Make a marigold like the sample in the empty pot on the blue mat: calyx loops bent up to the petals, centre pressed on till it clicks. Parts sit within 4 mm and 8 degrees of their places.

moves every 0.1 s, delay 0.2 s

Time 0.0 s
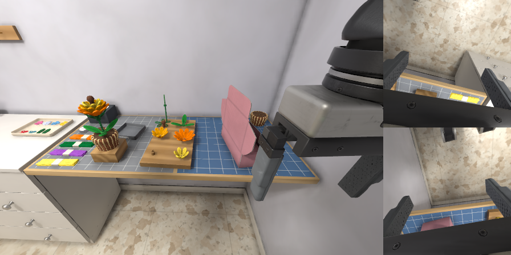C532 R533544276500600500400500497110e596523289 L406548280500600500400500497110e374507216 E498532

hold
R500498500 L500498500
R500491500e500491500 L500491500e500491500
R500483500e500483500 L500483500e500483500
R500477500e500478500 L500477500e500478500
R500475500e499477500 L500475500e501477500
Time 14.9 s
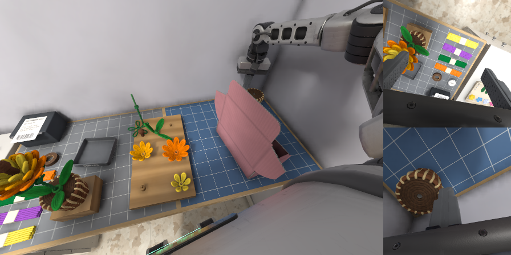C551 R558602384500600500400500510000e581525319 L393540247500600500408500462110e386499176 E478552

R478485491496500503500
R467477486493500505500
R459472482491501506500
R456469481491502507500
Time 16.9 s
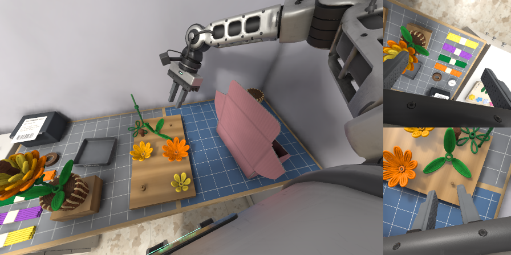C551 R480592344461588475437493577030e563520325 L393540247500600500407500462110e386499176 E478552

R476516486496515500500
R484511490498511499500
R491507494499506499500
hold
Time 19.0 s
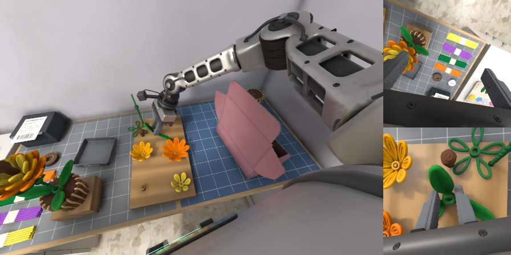C551 R460616333455587480460501591024e545532327 L393540247500600500408500462110e386499176 E478552

hold
R500499500500500500495
R499494501
R498488503
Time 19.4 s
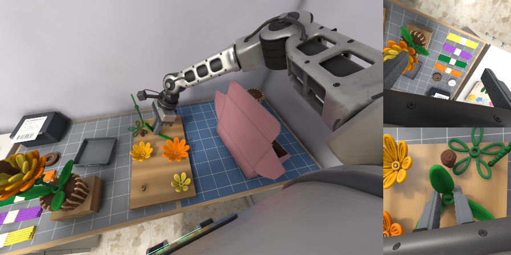C551 R460616333455587480460501591020e545532327 L393540247500600500408500462110e386499176 E478552

R498482505502500497500
R499478506503500494500
R500473506504500490500e484469497
R501470507505500487500
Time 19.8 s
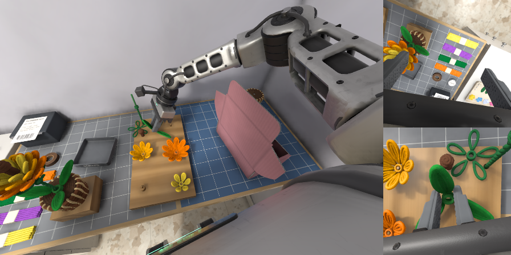C551 R460611335457588481460500592020e544528327 L393540247500600500408500462110e386499176 E478552

R501474506505500489500
R501484504504500493500
R501493502
R501497501500500499500
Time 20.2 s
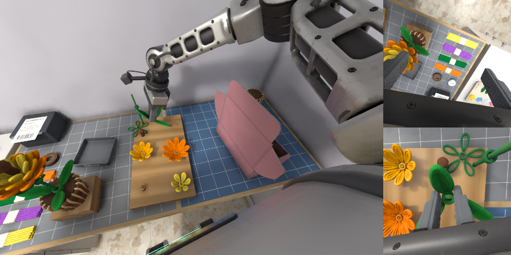C551 R460599337471595487460500592020e538516325 L393540247500600500408500462110e386499177 E478552

hold
hold
hold
hold
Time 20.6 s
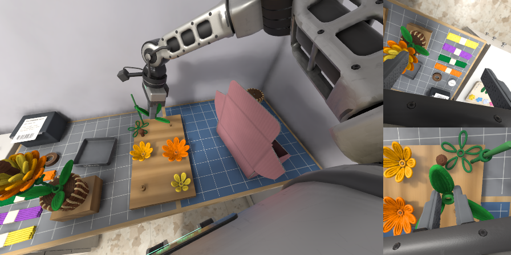C551 R460597338474596488460500592020e537514324 L393540247500600500408500462110e386499176 E478552

R507500503501497499500
R517498508502494499500
R530492516503490498500
R540486522504486497500
R545481525505484496500
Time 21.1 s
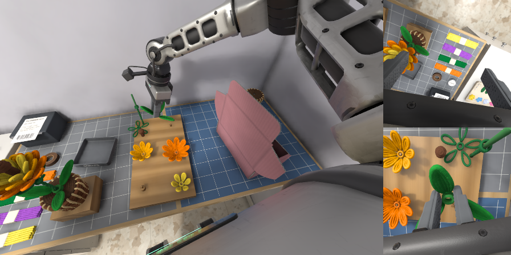C551 R467596341476597489452499588020e542513325 L393540247500600500408500462110e386499176 E478552

R546479525506484496500e529487496
R546478526506484496500
R546478526505484496500
R547480526505484496500
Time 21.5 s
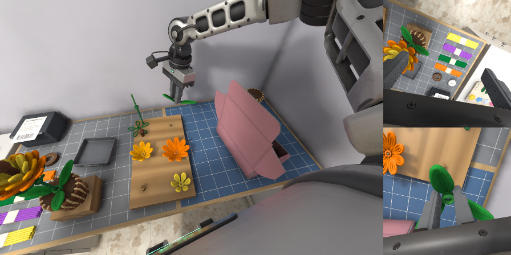C551 R485588351483598492435495576020e552510324 L393540247500600500407500462110e386499176 E478552

R548483525506484496500
R550489524507485496500e530504494
R551496523507485496500
R552505522507486496500
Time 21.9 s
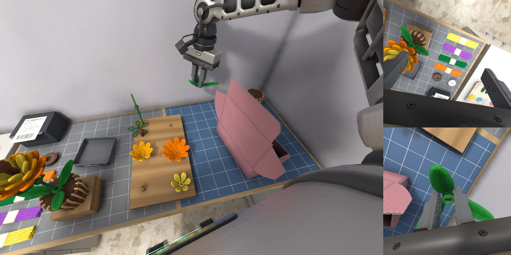C551 R508580363490600498417493555020e568509321 L393540247500600500408500462110e386499176 E478552

R551511521507487496500
R550518518507488495500e527517492
R549524517507488495500
R547528516506489496500
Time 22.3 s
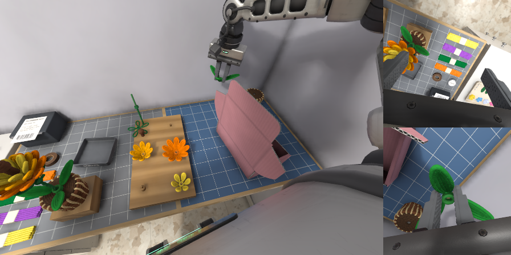C551 R527583371495600505408493539020e578512318 L393540247500600500408500462110e386499176 E478552

R545530515506489496500
R544530516507489495500
R541527517508489495500e514517493
R531518515506491496500
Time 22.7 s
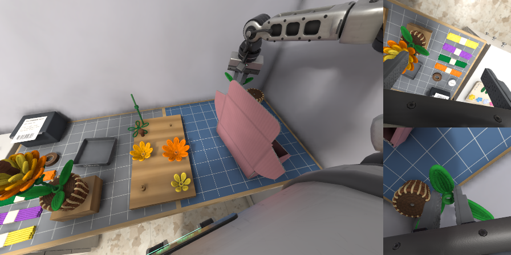C551 R550597379501599516402497520020e589521314 L393540247500600500408500462110e386499176 E478552

R519508512504494497500
R508502507
R502500502501499500500
hold
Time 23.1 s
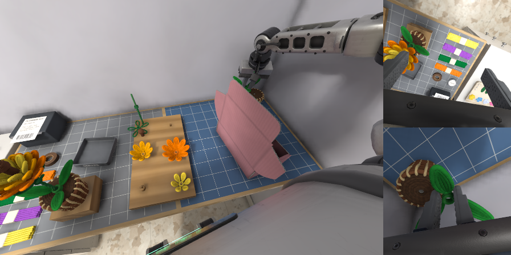C551 R560602384503597522401501511020e591524312 L393540247500600500408500462110e386499176 E478552

hold
R505502500
R512506499
R520509498
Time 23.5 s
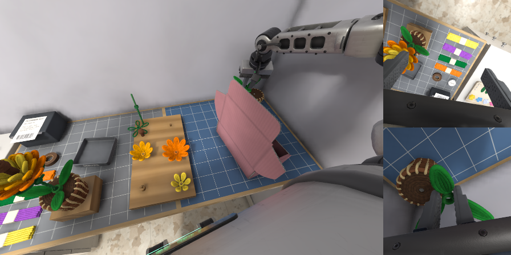C551 R560602384503597523401500510020e592524312 L393540247500600500408500462110e386499176 E478552

R525511498
R522511499
R516510500
R509508500
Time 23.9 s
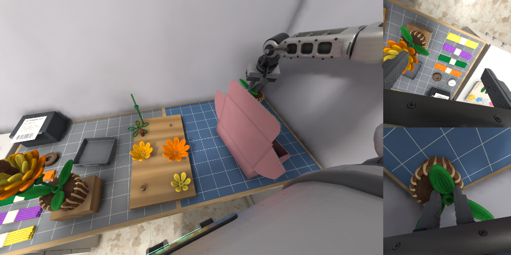C551 R569606383503597523401500510020e595527309 L393540247500600500408500462110e386499176 E478552

R504507499
hold
hold
hold
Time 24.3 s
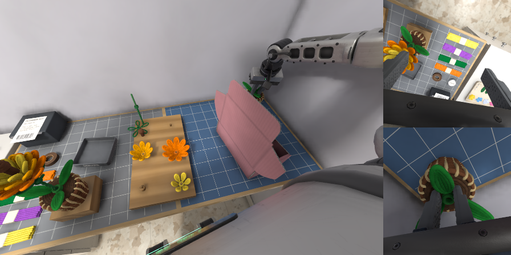C551 R572609383503597522401500510020e596528309 L393540247500600500408500462110e386499176 E478552

R500500500500500500510
R500500500500500500509
hold
hold
R500496500
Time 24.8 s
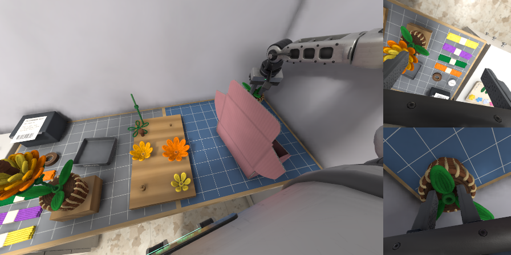C551 R572609383503597523401500510029e596528309 L393540247500600500408500462110e386499176 E478552

R500488500
R499475501
R499463500
R500458500
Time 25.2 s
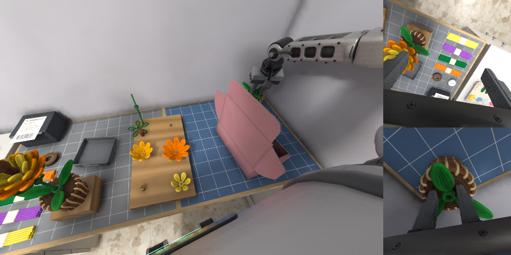C551 R572607383503597523401500510029e597527309 L393540247500600500408500462110e386499176 E478552

R500458500
R490463499500500499495
R474472497e493487505
R459481495499500500495e486485510
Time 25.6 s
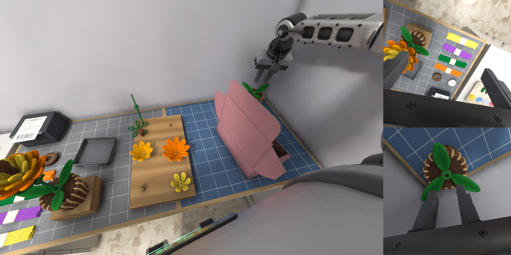C551 R572590383503597523401500510029e599523306 L393540247500600500408500462110e386499176 E478552

R450488493
R446493493499501500500
R444493494
R445494494
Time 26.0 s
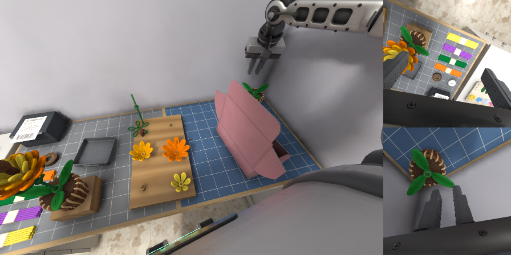C551 R553580381503597522401501510019e592517311 L393540247500600500407500462110e386499176 E478552

R445494493
R445493493499499501500
R445493494
R445494494499499500500e460492513
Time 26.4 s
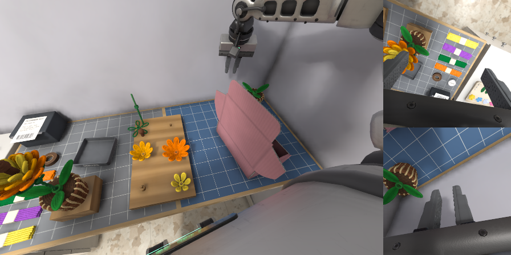C551 R532578378504598522401501511019e582514317 L393540247500600500408500462110e386499176 E478552

R445493493499498500500e458492511
R445492492e458493508
R445493491500497501500
R445493490499496501500
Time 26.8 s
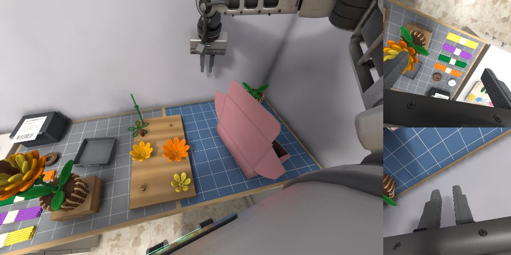C551 R508575376503598520400501509019e565511323 L393540247500600500408500462110e386499176 E478552

R446493489499494500500
R447493485499492500500
R449494478498489500500
R451499475497492501500
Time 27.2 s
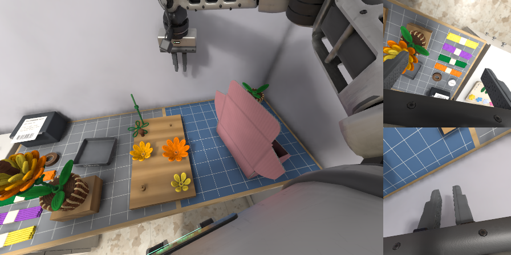C551 R485572371501598519400501503019e546511324 L393540247500600500408500462110e386499176 E478552

R452507475498499501500
R453512475498504500500
R455512474499507500500
R463509476499508500500
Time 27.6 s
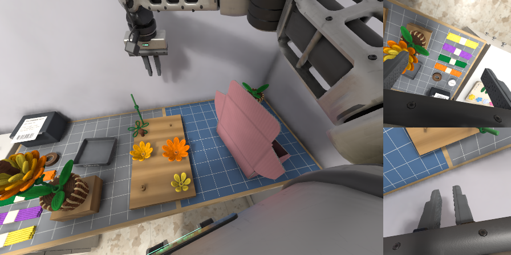C551 R463572361499599516400500494019e529512322 L393540247500600500408500462110e386499176 E478552

R475505481500506501500
R486502489500503501500
R495501496
hold
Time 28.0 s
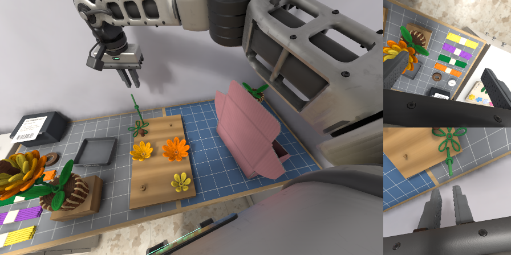C551 R447576351501599514400500504019e513516317 L393540247500600500408500462110e386499176 E478552

R501500500
hold
hold
R499505498
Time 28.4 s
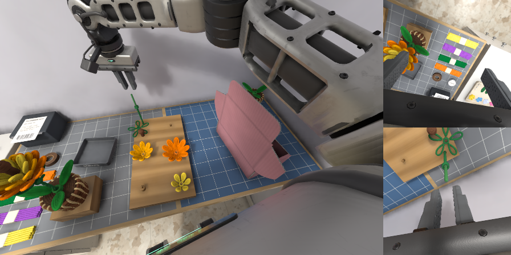C551 R446576350501599514400500505019e513516317 L393540247500600500408500462110e386499176 E478552

R499512496e498501500
R499519496
R500522497
R500525499
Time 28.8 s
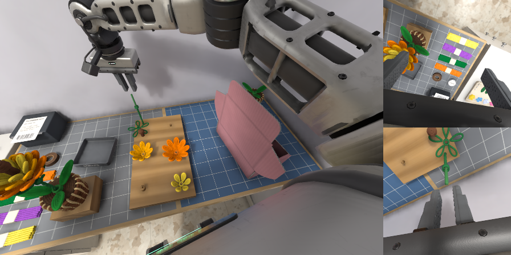C551 R446578349501599514400500505019e513516317 L393540247500600500408500462110e386499176 E478552

R500524500501501500494
R500520500
R500514500500500500500
R500508500
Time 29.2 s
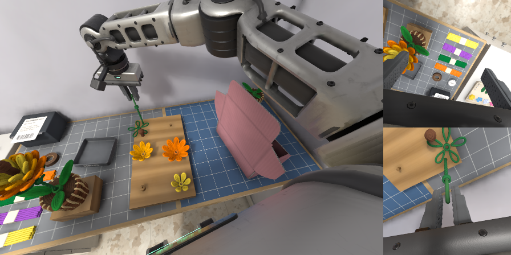C551 R446588349501599514400500505013e512521317 L393540247500600500408500462110e386499176 E478552

hold
hold
R500500500500500500487
hold
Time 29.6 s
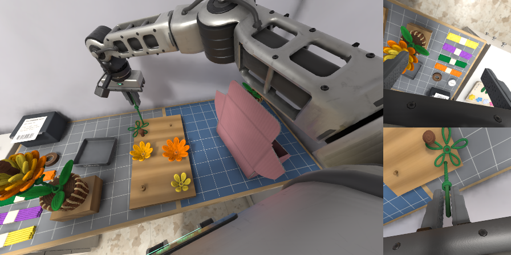C551 R446592348501599514400500505013e512523317 L393540247500600500408500462110e386499176 E478552

hold
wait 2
R501498500
R501495501
R500488501
